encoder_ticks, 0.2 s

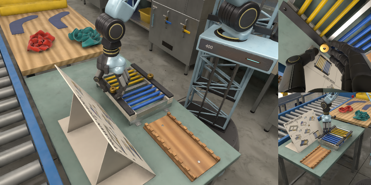R joints 36 38 10 109 -11 35 -132, 617 -298 858, 0 0 -100, -40 91 0, 38, tips 0 -32 176, 30 29 178, 0 29 178, -30 29 178. Torso joints 482. Base. Camera 1130 180 1415, -65 -42 -63, -58 81 5
2457,2478,2162,3283,1920,2441,541,38,0,-32,176,30,29,178,0,29,178,-30,29,178,482,0,0,2048

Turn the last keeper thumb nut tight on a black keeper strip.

2459,2479,2166,3284,1918,2440,530,38,0,-32,176,30,29,178,0,30,178,-30,29,178,482,0,0,2048
